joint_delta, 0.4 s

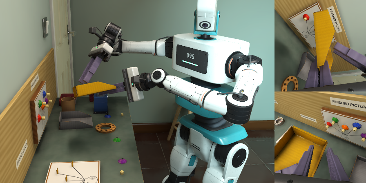R joints 84 46 -62 110 -115 79 66, 589 -152 267, 67 25 -70, 1 -95 -33, 36. L joints 76 36 -77 112 -133 34 115, 545 -73 233, 54 -77 -34, 2 -39 92, 1. Torso joints 387. Base. Camera 1097 1022 657, -52 -79 -33, -84 54 2

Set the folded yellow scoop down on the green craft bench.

R459456478406465475549500 L450427530461363574572499 B500500500
